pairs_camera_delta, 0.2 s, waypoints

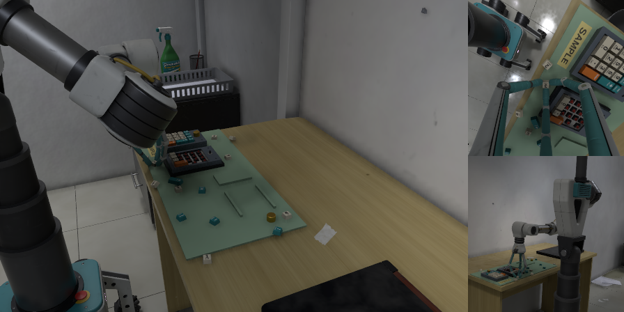R -221 13 1069, 2 88 47, 94 -18 30, 15, tips 0 -15 200, 12 7 200, -11 6 200. Base. Camera 528, -2 -88 -47

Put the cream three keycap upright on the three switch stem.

position x=+0 y=+0 z=+0 grip=-15 thumb thumb_x=+0 thumb_y=+3 thumb_z=-1 index index_x=-5 index_y=-3 index_z=-3 middle middle_x=+4 middle_y=-3 middle_z=-2 | base forward=+0 left=+0 turn_left=+0.0
